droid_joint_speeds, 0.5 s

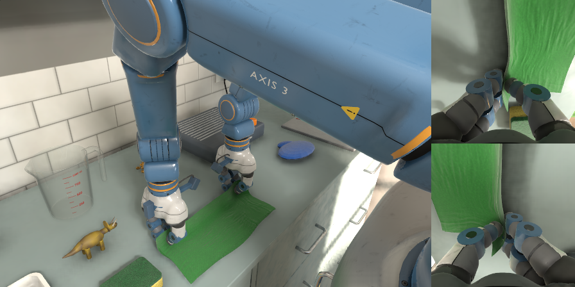R joints -24 71 -31 91 21 27 -7, 504 -98 33, 0 0 -100, 100 0 0, 0, tips 0 -12 116, 16 7 119, -16 5 118. L joints 1 64 1 92 -43 31 38, 502 131 32, -1 1 -100, -100 0 1, 0, tips 0 13 116, 16 -7 119, -15 -7 119. Torso joints 363. Camera 107 423 508, 59 -66 -48, -74 -67 1

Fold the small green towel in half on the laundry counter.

[0.02, 0.02, -0.01, -0.09, -0.01, 0.06, 0.01, 0.65, 0.000, -0.053, 0.009, 0.000, 0.057, 0.002, -0.001, 0.057, 0.002, 0.02, 0.03, 0.03, -0.09, 0.02, 0.06, -0.05, 0.65, 0.000, 0.050, 0.009, 0.001, -0.054, 0.002, 0.000, -0.057, 0.003, 0.000]
